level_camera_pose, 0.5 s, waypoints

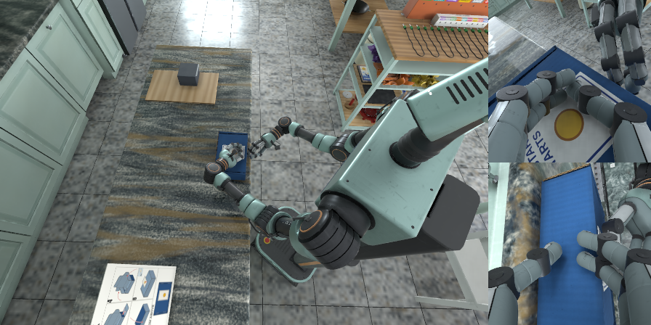R 72 977 536, -74 26 -62, -34 -94 1, 14, tips 0 -16 146, 12 15 146, -12 14 146. L 6 938 553, 48 41 78, 68 39 -62, 0, tips 0 5 145, 12 -3 146, -12 -10 148. Base. Camera 1910, 3 89 45, 100 -3 0
R518744384426526438466406501014t500500500i500500500m500500500 L502735388548541578568539438000t500500500i500500500m500500500 B500500500

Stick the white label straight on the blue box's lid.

R518744384426526438466406501015t500500499i500499500m500502501 L504731381548541577568538437000t500500499i500502500m500507498
